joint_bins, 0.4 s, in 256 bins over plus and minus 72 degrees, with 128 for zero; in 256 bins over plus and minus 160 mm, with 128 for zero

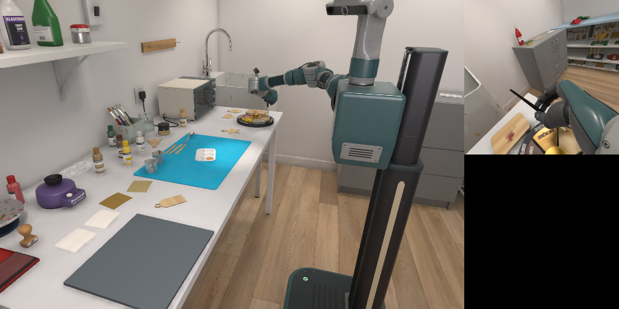R joints 102 69 -123 60 -133 89 -7, 455 -756 116, 29 -71 -64, -93 -37 -1, 4, tips 14 37 124, 24 56 125, 6 56 125, -10 43 56, -22 42 51. Torso joints 555. Base. Camera 146 957 554, 26 -87 -41, -96 -29 1

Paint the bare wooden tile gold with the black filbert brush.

127 128 128 127 128 127 129 0 128 128 128 128 128 128 128 128 128 128 128 128 128 128 128 128 128 128 128
